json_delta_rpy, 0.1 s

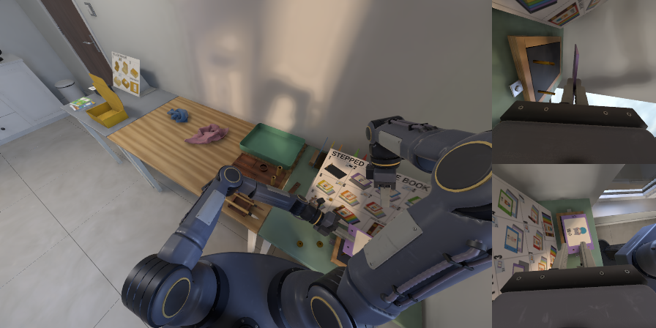R 324 -415 1050, -47 -30 -83, -79 56 25, 24. L 261 -378 855, -50 -86 -14, -6 -12 99, 4. Base. Head 4 50. Camera 49 3 1519, 64 5 -77, 7 -100 0

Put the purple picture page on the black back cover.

{"right": {"position": {"x": -5.0, "y": 2.5, "z": -0.7}}, "left": {"position": {"x": -1.6, "y": -3.3, "z": -7.6}, "grip": 0.00}}
